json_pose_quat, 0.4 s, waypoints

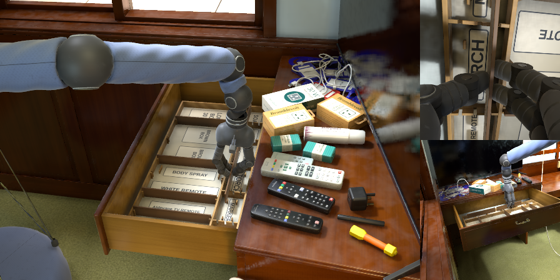R 931 -205 747, -10 3 -99, -95 30 10, 0, tips 0 -11 176, 15 10 177, -15 9 178. Base. Camera 808 -1457 1823, 4 79 -61, 99 -10 -7
{"arm": {"position": [0.931, -0.205, 0.747], "rotation": [0.030, 0.592, -0.804, -0.043], "gripper": 0.000, "thumb": [0.000, -0.011, 0.176], "index": [0.015, 0.010, 0.177], "middle": [-0.015, 0.009, 0.178]}, "base": [0.000, 0.000, 0.000]}

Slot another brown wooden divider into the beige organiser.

{"arm": {"position": [0.931, -0.205, 0.749], "thumb": [0.000, 0.025, 0.152], "index": [0.015, -0.020, 0.161], "middle": [-0.015, -0.020, 0.160]}}
